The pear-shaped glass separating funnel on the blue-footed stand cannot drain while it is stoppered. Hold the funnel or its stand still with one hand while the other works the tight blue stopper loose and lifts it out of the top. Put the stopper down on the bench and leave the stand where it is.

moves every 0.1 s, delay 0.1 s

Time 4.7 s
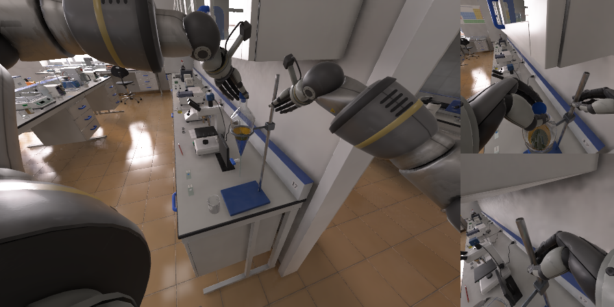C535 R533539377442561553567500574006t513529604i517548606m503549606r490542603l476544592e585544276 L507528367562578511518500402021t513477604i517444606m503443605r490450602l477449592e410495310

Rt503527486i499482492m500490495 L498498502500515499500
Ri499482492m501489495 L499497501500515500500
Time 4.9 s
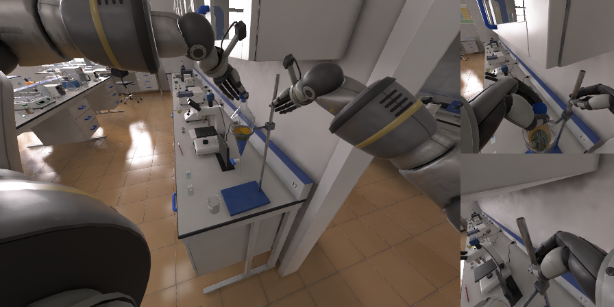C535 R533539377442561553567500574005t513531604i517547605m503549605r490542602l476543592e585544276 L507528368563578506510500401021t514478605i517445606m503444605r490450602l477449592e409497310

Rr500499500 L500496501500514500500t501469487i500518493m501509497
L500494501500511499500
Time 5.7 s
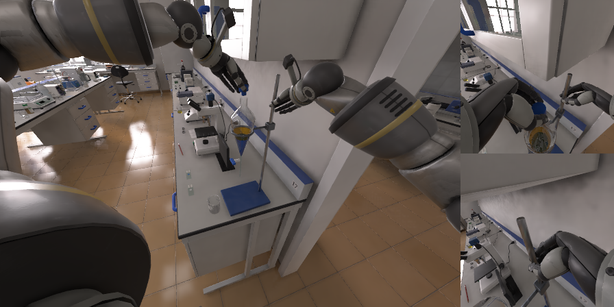C535 R533539377442562553567500574004t513531603i519546605m504549605r490541602l476543592e585544276 L507523368563578493489500401020t512477604i519446606m503443606r490450602l477449592e407499310

hold
hold
Rt501514495i498491497m500494498 L488500494500498500500
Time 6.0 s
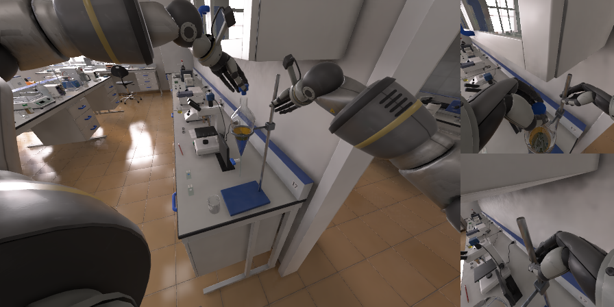C535 R533539377442562553567500574004t513531603i519546605m504549605r490541602l476543592e585544276 L507523368563578493489500401020t512477604i519446606m503443606r490450602l477449592e407499310

Rt500501500i500499500m500499500 L474501488500496500500
Rt500499500i500501500m500501500r500501500l500501500 L464508484500495500500
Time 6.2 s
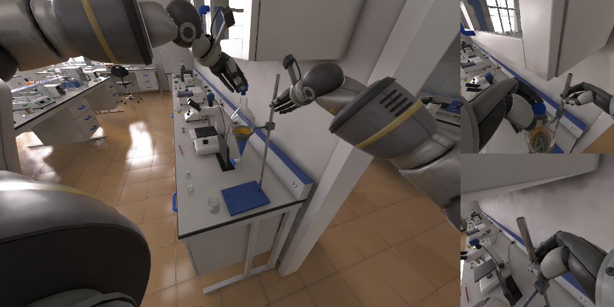C535 R533539377442561553567500574005t513530604i519546606m504549606r490541602l476543592e585544276 L503523366563578494491500400020t512477604i519446606m503443606r490450602l477449592e402502307

Rt500501500i500499500m500499500r500501500l500501500 L462520483500494501500
Ri500499499m500500499 L467534486500495501500
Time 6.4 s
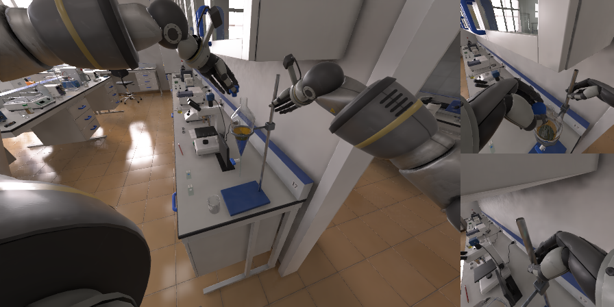C535 R533539377442561553567500574007t513529604i519548606m504550606r490541602l476543592e586544276 L497524364563578496494500400020t512477604i519446606m503443606r490450602l477449592e399504306

Rt500501499 L474543489500496501500t503476491i498514495m501510496
Rt500498499i500503499m500504499r500504500l500504500 L480548491500496500500t503478492i498513495
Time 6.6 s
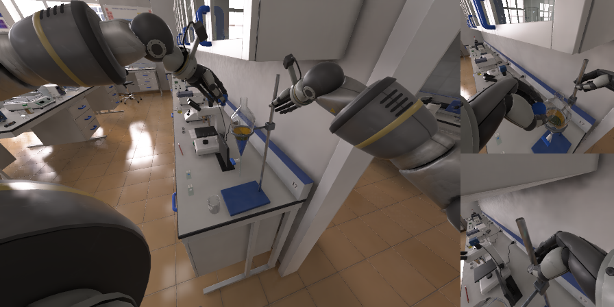C535 R533539377442561553567500574008t513529604i519548606m504550606r490541602l476544592e586544276 L489533360562578499498501400020t512477604i519446606m503443606r490450602l477449592e390517301

Rt500499499i500502499m500502500r500503500l500503500 L484550492500496500500t503479493i498513496m501509497
R502498498t500495499i500506499m500505500r500506500l500504500 L486551493500497501500
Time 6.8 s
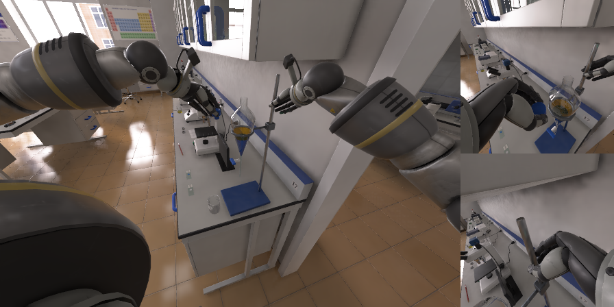C535 R533539377442561553567500574010t513528603i519549605m504552605r490543602l476545592e586544276 L485544358563578502502501400020t512477604i518445605m503443605r490450602l477449592e386525298

R505495496t500497500i500505500m500502500r500506500l500505500 L487551494500497501500
R509491493t500494501i499507500m500505500r500511500l499510500 L488552494500497500500
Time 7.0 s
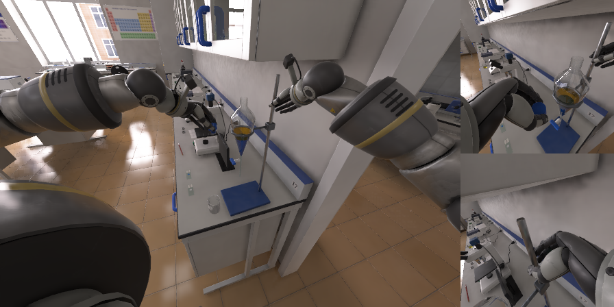C535 R533538377442561553567500574012t513527603i519551605m504553605r490545602l476547592e586543276 L482552357562578503503501400020t513477604i518445606m503443605r490450602l477449592e385529297

R512488489i499504500m500503500r500509500l500510500 L488551494500497500500
R514485486t500494501i499506500m500506500r500510500l499511500 L487551494500497501500e493521486
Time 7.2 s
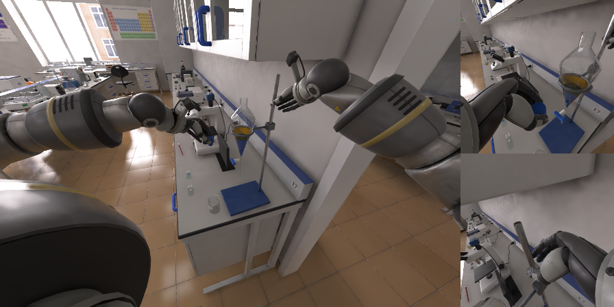C535 R536536375442561553567500574020t513523604i519556605m504556605r490552602l476553592e589542274 L479566356562578504506501400020t513477604i518445606m503443606r490450602l477449592e382539293

R517483485t500498501i499502501m500502500r500505500l501505500 L487551494500497501500e493515486
R517482485499500500500t500495500i499504500m500504500r500506500l501506500 L485551494500497500500
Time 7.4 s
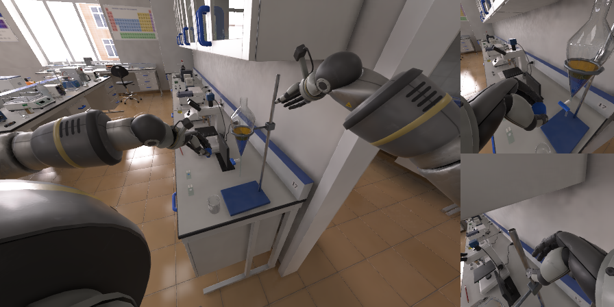C535 R539532372442561553567500574026t513520604i518559605m504559605r490558602l476560592e592541272 L476577355561579506508501400020t513477604i518445606m503443606r490450602l477449592e381542290

R517482485t500498500i500501500m500501500r500502500l501502500 L484550494500496500500
R516482485t500495500i500504500m500505500r500505500l501505500 L483550493500496500500
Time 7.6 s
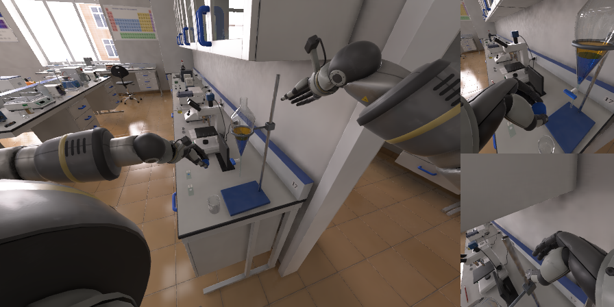C535 R543528368442562553567500574029t513518604i518560605m504561605r490560602l477562592e595539270 L473588353561579507511501401020t513477604i518445606m503443606r490450602l477449592e380546286

R515484486t500498500i500502500m500502500r500501500l500501500 L482549492500496500500e497519484
R513487489t500495500i500505500m500504500r500504500l500504499 L481549492500496501500e497522482
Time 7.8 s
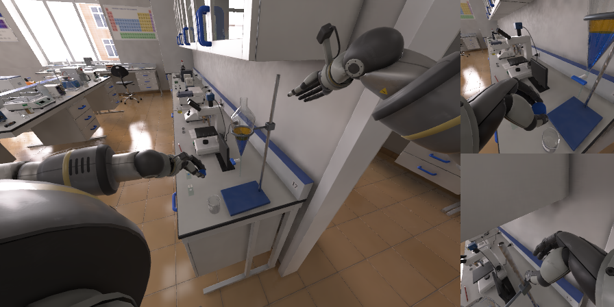C535 R546525365442562553567500574033t513516604i518562605m504563605r490562602l477564592e597537268 L469598352561579509513501401020t513477604i518445606m503443606r490450602l477449592e379550283

R509491492t500493500i500507500m500506500r500506500l500506499 L480549492501495501500e499527479
R504496496t500490500i500509500m500509500r500510500l500510500 L480549494501494500500
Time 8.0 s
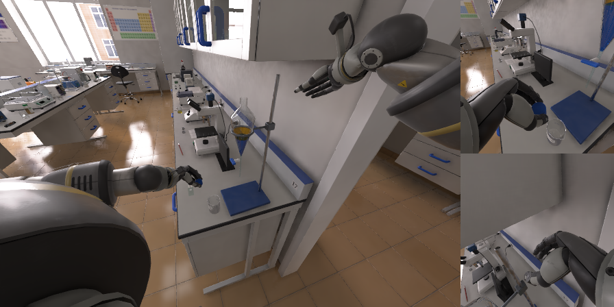C535 R549522363442562553567500574037t513514604i518564605m504564605r490564602l477566592e599536267 L465609350560579511517501401020t513477604i518445606m503443606r490450602l477449592e379556279

Rt500489500i500510500m500511500r500511500l501508500 L482548494500494500500
Rt500489500i500511500m500511500r500511500l501507499 L486546495500495501500
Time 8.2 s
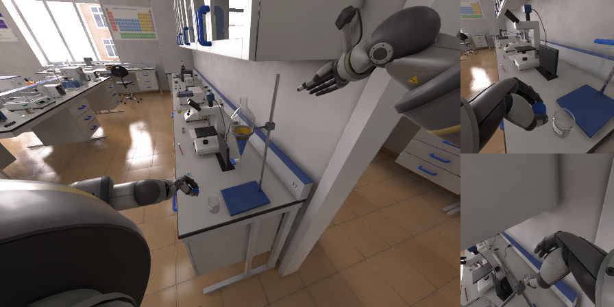C535 R549522362442562553567500574049t513508604i518570605m504570605r490570603l477573592e599536266 L461619349560579514521502402020t513477604i518445606m503443606r490450602l477449592e380564273

Rt500489500i500511500m500511500r500511500l500509496 L490542496500496501500
Rt500489500i500509501m500511500r500511500l499509496 L495536498500497500500
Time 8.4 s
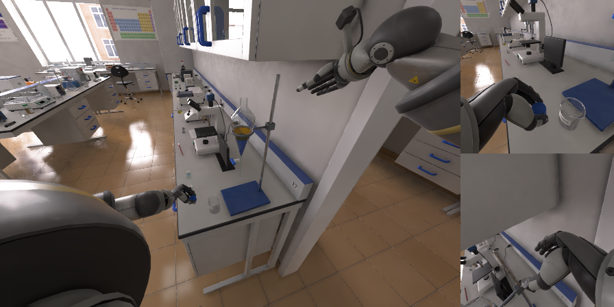C535 R549522362442562553567500574063t513501605i518577605m504577605r490577603l478576591e599536266 L458629348558579516524502403020t513477604i518445606m503443606r490450602l477449592e382571268

Rt500490499i500508500m500510500r500509500l499510495 L498530499e510521491
Ri500506499m500507500r500507499 L499522500e508514496
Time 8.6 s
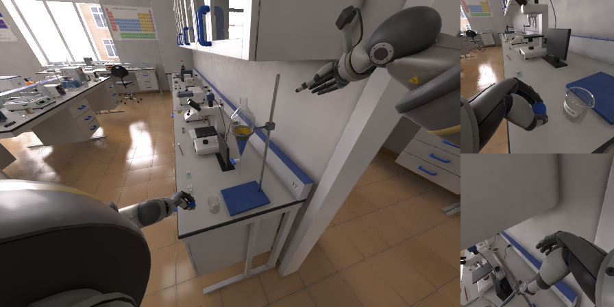C535 R549522362442562553567500574074t513496605i518582606m504583606r490583603l477580590e599536266 L457635348558579517526502403020t513477604i518445606m503443606r490450602l477449592e383574267

Ri500504499 L499516500e506510497
R500500500 L500511500e504508497
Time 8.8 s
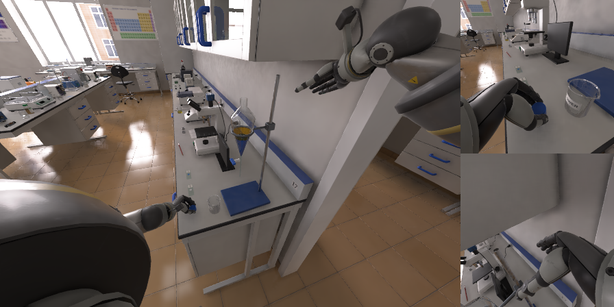C535 R549522362442562553567500574081t513491604i518587605m504588606r489588603l477584588e599536266 L457640348558579517526502403020t513477604i518445606m503443606r490450602l477449592e385578266

Rr500501500 L500509500t501484496i499510497m501507498e503506498
L500505500t500495499i500504499m500502499e502503499
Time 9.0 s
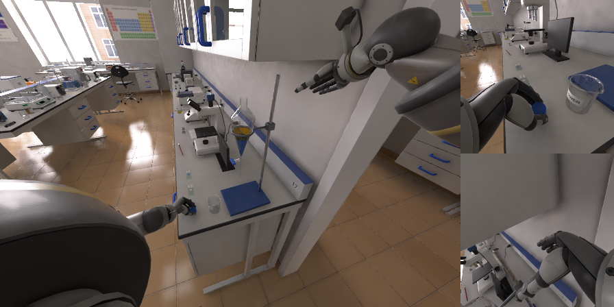C535 R549522362442562553567500574081t513490603i518589604m504589606r489590602l477585587e599536266 L457643348558579517526502403020t513477604i518445606m503443606r490450602l477449592e387580265

Lt500501500i500499500m500499500e501501500
Lr500499500l500499500
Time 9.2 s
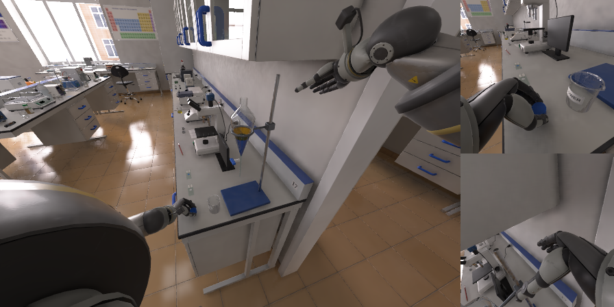C535 R549522362442562553567500574081t513490603i518589604m504589606r489590602l477586587e599536266 L457644348558579517526502403022t513478605i518445606m503443606r490450602l477449592e387580265

Li500499500m500499500r500498500l500498500
Lt500501500i500499500m500499500
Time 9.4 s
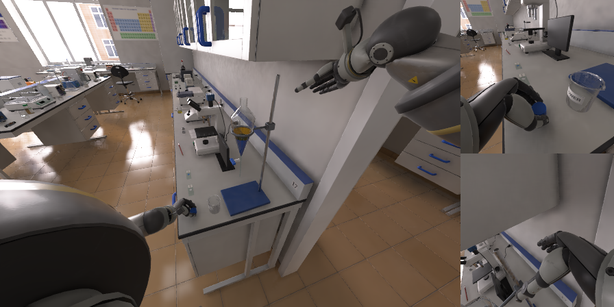C535 R549522362442562553567500574081t513490603i518589604m504589606r489590602l477586587e599536266 L457644348558579517526502404024t513479605i518443606m503442606r490450602l477449592e387580265

Lt500503500i500497500m500497500r500496500l500496500
Lt500507500i499493500m500493500r500492500l500493500
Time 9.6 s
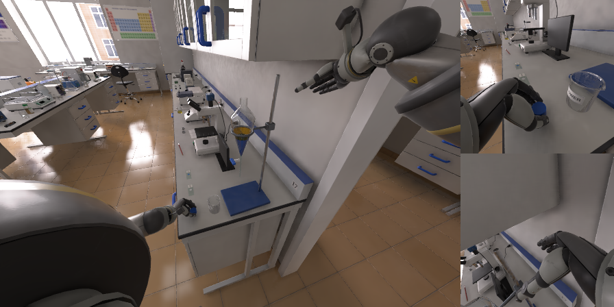C535 R549522362442562553567500574081t513490603i518589604m504589606r489590602l477586587e599536266 L457644348558579517526502404025t513479605i518443606m503441606r490449602l477447592e387580265

Lt500509500i499491500m500491500r500487500l499488500
Lt500507500m500494500r500489500l500489500
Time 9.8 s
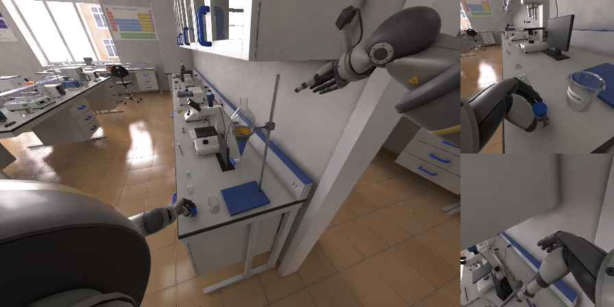C535 R549522362442562553567500574081t513490603i518589604m504589606r489590602l477586587e599536266 L457644348558579517526502404033t513483605i518438606m503437606r490443602l477443592e387580265

Lm501498500r500492500l500491500
Lt500501500
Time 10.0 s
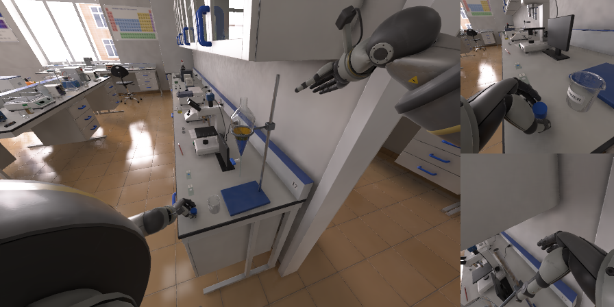C535 R549522362442562553567500574081t513490603i518589604m504589606r489590602l477586587e599536266 L457644348558579517526502404042t513488605i517434606m503432606r490436602l477435592e387580265

hold
hold
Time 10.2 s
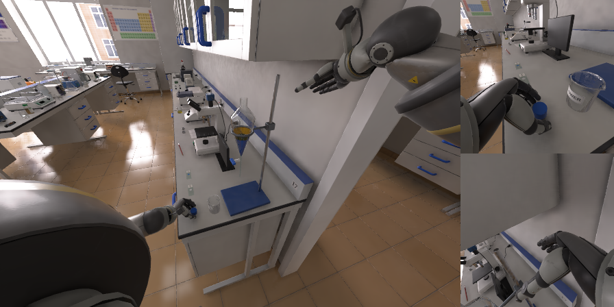C535 R549522362442562553567500574081t513490603i518589604m504589606r489590602l477586587e599536266 L457644348558579517526502404043t513488605i517433606m504433606r490433602l477432592e387580265

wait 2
L498494498t500502500i500498500m500498500r500497500l500497500
L496487495t500501500i500499500m500499500r500498500l500498500
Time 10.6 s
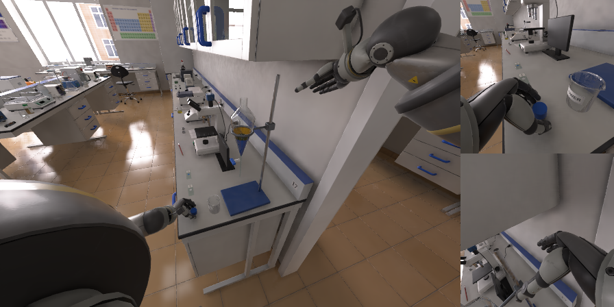C535 R549522362442562553567500574081t513490603i518589604m504589606r489590602l477586587e599536266 L457644348558579517526502404043t513488605i517433606m504433606r490433602l477432592e386579265

L492482492t500504500i500496500m500496500r500496500l500496500
L489479488t500501500i500499500m500499500r500499500l500500499
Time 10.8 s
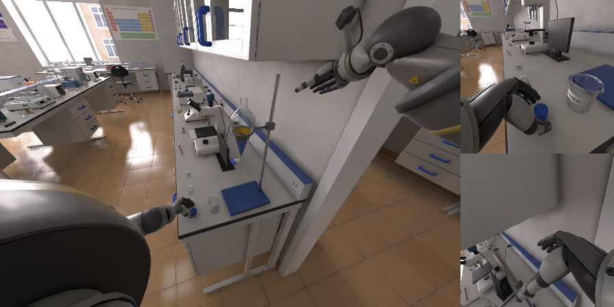C535 R549522362442562553567500574081t513490603i518589604m504589606r489590602l477586587e599536266 L456640346558579517526502404045t513489605i517432606m504432606r490431602l477429592e384576264

L485475483t500504500i500496500m500496500r500496500l500497499
L481472478t500502500i500499500m500499500r500498500l500499500
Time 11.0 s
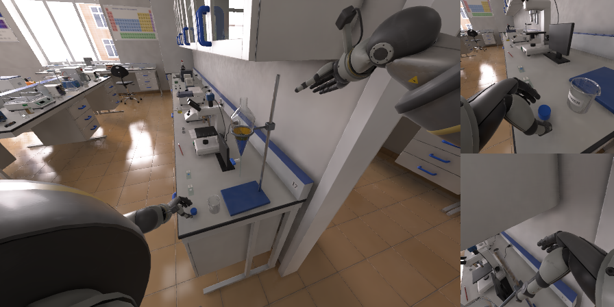C535 R549522362442562553567500574081t513490603i518589604m504589606r489590602l477586587e599536266 L453636343558579517526502404048t513491605i517430606m504430606r490430602l477429592e380571261

L479471476t500505500i500495500m500496500r500495500l500497500
L479473476t500502500i500498500m500498500r500498500l500498500
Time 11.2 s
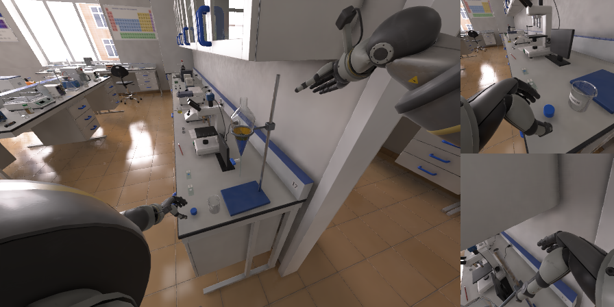C535 R549522362442562553567500574081t513490603i518589604m504589606r489590602l477586587e599536266 L450631340558579517526502404051t513492605i517429606m504429606r490428602l477427592e378567258

L483478481t500505500i500495500m500495500r500495500l500497499e493480471
L487484486t500507500i500493500m500493500r500493500l500494498e499492473
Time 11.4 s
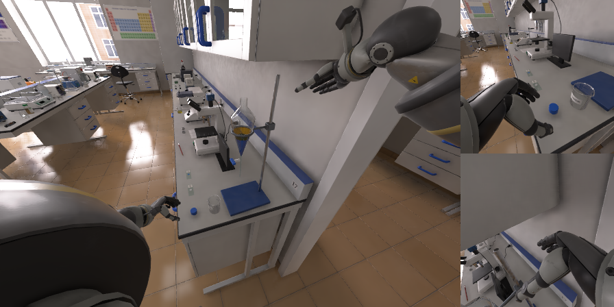C535 R549522362442562553567500574081t513490603i518589604m504589606r489590602l477586587e599536266 L444624333558579517526502404055t513495605i517427606m504427606r490426602l477425592e375559249

L493492493t500510500i500490500m500490500r500490500l500492496e500497484
Lt500511499i500489499m500489499r500491500l499491496
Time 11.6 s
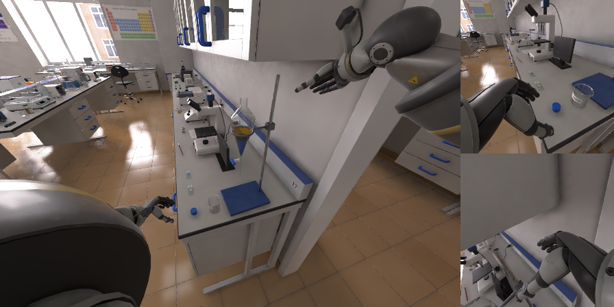C535 R549522362442562553567500574081t513490603i518589604m504589606r489590602l477586587e599536266 L442621331558579517526502404065t513499605i517422606m504422606r490421603l477421590e375558245

Lt500510498i500491498m500490499r500493500l500494497
Lr500494500l499494497
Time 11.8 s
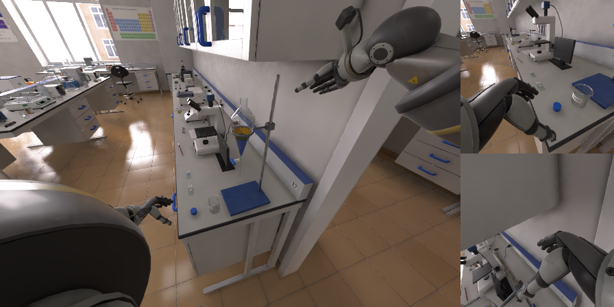C535 R549522362442562553567500574081t513490603i518589604m504589606r489590602l477586587e599536266 L442621331558579517526502404079t513506604i517414605m504415605r490415603l477417588e375558245

Lt500503499m500497500
hold
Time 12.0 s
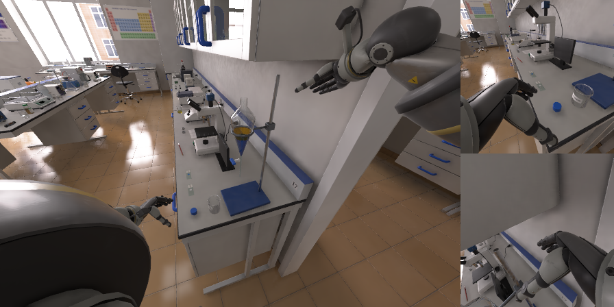C535 R549522362442562553567500574081t513490603i518589604m504589606r489590602l477586587e599536266 L442621331558579517526502404081t512510603i517411604m504411605r489411603l477413586e375558245

L500500500
hold
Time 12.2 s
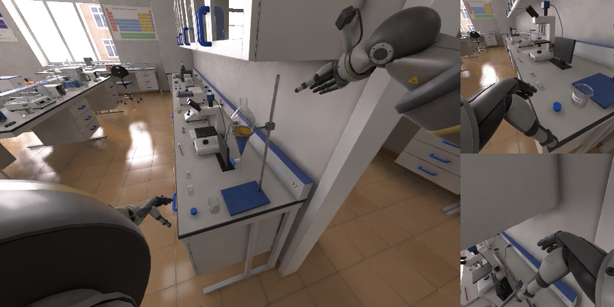C535 R549522362442562553567500574081t513490603i518589604m504589606r489590602l477586587e599536266 L442621331558579517526502404081t512510603i517411604m504410605r489410603l476412586e375558245

hold
hold
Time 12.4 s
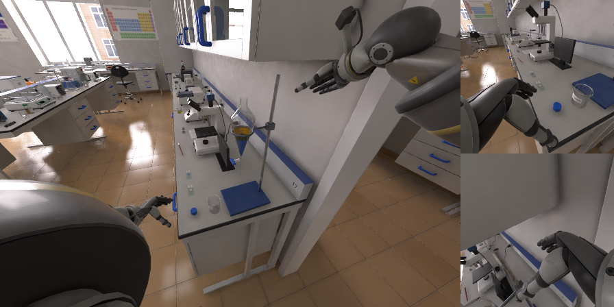C535 R549522362442562553567500574081t513490603i518589604m504589606r489590602l477586587e599536266 L442621331558579517526502404081t512510603i517411604m504410605r489410603l476412586e375558245

hold
hold
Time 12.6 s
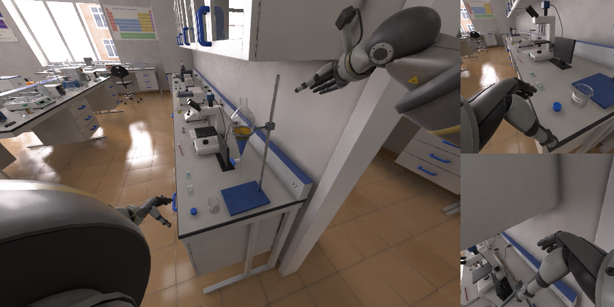C535 R549522362442562553567500574081t513490603i518589604m504589606r489590602l477586587e599536266 L442621331558579517526502404081t512510603i517411604m504410605r489410603l476412586e375558245

hold
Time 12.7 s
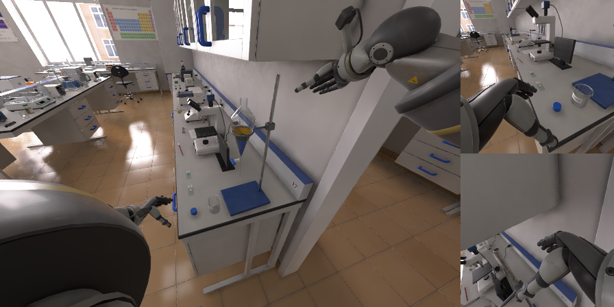C535 R549522362442562553567500574081t513490603i518589604m504589606r489590602l477586587e599536266 L442621331558579517526502404081t512510603i517411604m504410605r489410603l476412586e375558245

hold
hold
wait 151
done
